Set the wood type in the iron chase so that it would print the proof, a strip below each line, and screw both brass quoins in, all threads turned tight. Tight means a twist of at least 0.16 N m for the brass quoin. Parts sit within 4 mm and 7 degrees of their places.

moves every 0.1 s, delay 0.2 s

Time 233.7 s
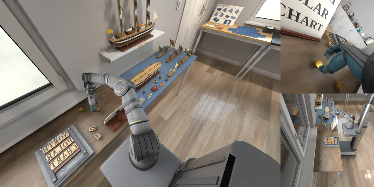C549 R424658356500600500506500400037t513514604i520564605m505564605e483593342 E452550

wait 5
R500500499
hold
hold
hold
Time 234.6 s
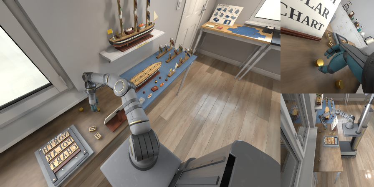C549 R424658357500600500506500400037t513514604i520564605m505564605e483593342 E452550

R500506500
R500513500
R500521500
R500523500
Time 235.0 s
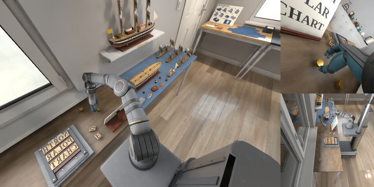C549 R424659357500600500506500400037t513514604i520564605m505564605e483594342 E452550

R500517500
Rt500503500i500498500m500497500
Rt500508500i500492500m500495500
Rt500510500i500493500m500495500
